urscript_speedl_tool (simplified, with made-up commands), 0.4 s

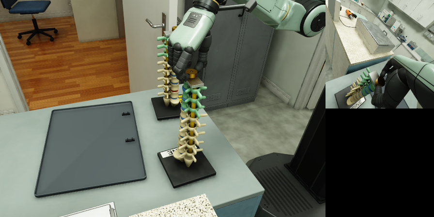R 74 346 598, -1 100 1, -66 0 -75, 17, tips 23 31 129, 23 82 131, 8 53 87, -13 48 78. Base. Camera 686, 0 60 80, 100 0 0

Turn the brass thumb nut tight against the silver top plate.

speedl(in_tool([0.002, 0.005, 0.000, 0.01, 0.01, -1.53]), a=5)
rq_move(217)
set_thumb([0.000, 0.000, 0.000])
set_index([0.000, 0.000, 0.000])
set_middle([0.000, 0.000, 0.000])
set_ring([0.000, 0.000, 0.002])
set_base([0.000, 0.000, 0.000])
